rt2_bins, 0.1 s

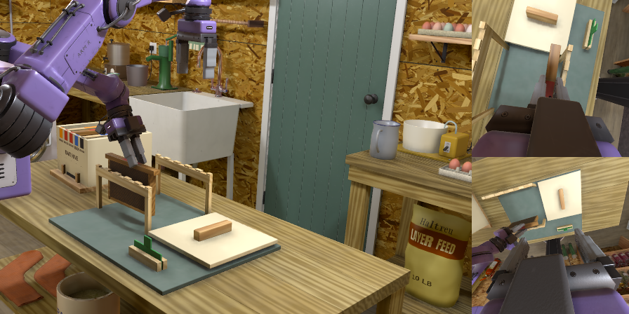R 583 -71 1302, 0 0 -100, 0 -100 0, 94. L 520 88 1041, 5 -54 -84, -100 -10 0, 20. Base. Camera -266 -1157 1464, 65 71 -26, 74 -67 5

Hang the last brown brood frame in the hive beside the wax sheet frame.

0 128 128 128 128 128 128 0 133 141 140 128 128 134 254 128 128 128
